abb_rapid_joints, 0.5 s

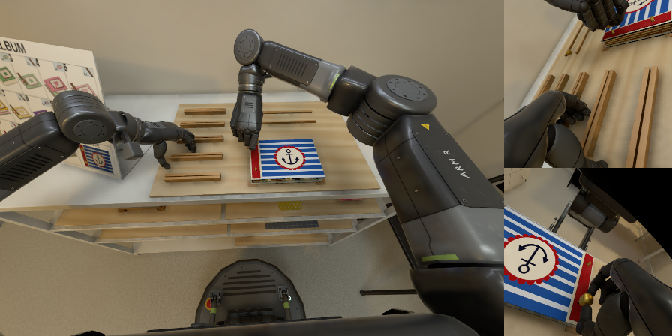R joints 100 9 -87 60 125 -110 -111, 476 -28 909, 0 0 -100, -98 18 0, 5, tips 18 32 106, 18 60 108, 6 45 65, -10 42 58, -22 42 52. L joints 75 62 -60 121 78 -66 10, 460 188 883, 1 0 -100, -70 71 -1, 70, tips 15 -4 124, 21 -89 126, 4 -89 125, -13 -89 122, -27 -92 108. Torso joints 198. Base. Head -3 47. Camera 140 -3 1271, 57 -4 -82, -5 -100 1
T_ROB_R: MoveAbsJ [100.5,9.1,-87.4,60.4,124.8,-109.9,-111.2], vmax, fine, tool0;
T_ROB_R: g_MoveTo 4.7;
T_ROB_R: Set_thumb [17.6,32.5,106.5];
T_ROB_R: Set_index [18.3,59.8,107.8];
T_ROB_R: Set_middle [6.4,44.6,64.9];
T_ROB_R: Set_ring [-10.4,42.1,57.8];
T_ROB_R: Set_little [-21.6,41.6,52.1];
T_ROB_L: MoveAbsJ [74.6,61.9,-60.3,120.6,78.1,-66.0,10.3], vmax, fine, tool0;
T_ROB_L: g_MoveTo 70.4;
T_ROB_L: Set_thumb [14.9,-3.6,124.1];
T_ROB_L: Set_index [21.2,-89.2,125.7];
T_ROB_L: Set_middle [4.3,-88.8,125.0];
T_ROB_L: Set_ring [-12.6,-89.5,121.9];
T_ROB_L: Set_little [-27.4,-91.6,108.4];
Set_torso [197.9];
Set_base [0.0,0.0,0.0];
Set_head [-3.1,47.0];

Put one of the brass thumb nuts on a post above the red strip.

T_ROB_R: MoveAbsJ [100.1,8.9,-87.4,60.7,124.5,-109.5,-110.9], vmax, fine, tool0;
T_ROB_R: g_MoveTo 0.0;
T_ROB_R: Set_thumb [17.8,34.7,105.3];
T_ROB_R: Set_index [19.0,55.7,105.8];
T_ROB_R: Set_middle [6.5,44.6,65.0];
T_ROB_R: Set_ring [-10.5,42.1,58.0];
T_ROB_R: Set_little [-21.5,41.8,51.7];
T_ROB_L: MoveAbsJ [74.2,61.8,-60.7,120.4,77.8,-65.9,10.3], vmax, fine, tool0;
T_ROB_L: g_MoveTo 69.8;
T_ROB_L: Set_thumb [15.5,-4.7,124.2];
T_ROB_L: Set_index [21.5,-89.7,125.0];
T_ROB_L: Set_middle [3.7,-90.7,126.0];
T_ROB_L: Set_ring [-12.6,-88.9,121.8];
T_ROB_L: Set_little [-27.5,-91.9,108.5];
